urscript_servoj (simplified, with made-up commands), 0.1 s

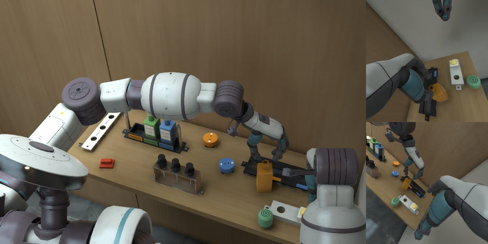R joints -7 66 98 118 95 -107 5, 358 -645 281, 1 0 -100, 100 0 1, 119, tips 21 -14 152, 30 130 154, 6 130 155. L joints 139 -16 -86 75 91 -58 17, 566 -512 169, 0 0 -100, -22 98 0, 35, tips 21 -30 153, 34 -86 155, 9 -86 154. Torso joints 278. Camera -487 -535 1301, 70 19 -68, 20 -98 -7
right: servoj([-0.1143, 1.1539, 1.7184, 2.0586, 1.6554, -1.8719, 0.0786])
right: rq_move(0)
right: set_thumb([0.021, -0.014, 0.152])
right: set_index([0.030, 0.130, 0.154])
right: set_middle([0.006, 0.130, 0.155])
left: servoj([2.4223, -0.2764, -1.4976, 1.3092, 1.5923, -1.0145, 0.2975])
left: rq_move(179)
left: set_thumb([0.021, -0.030, 0.153])
left: set_index([0.034, -0.086, 0.155])
left: set_middle([0.009, -0.086, 0.154])
set_torso([0.278])

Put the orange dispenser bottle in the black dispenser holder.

left: servoj([2.4193, -0.2746, -1.4999, 1.3128, 1.5887, -1.0118, 0.2999])
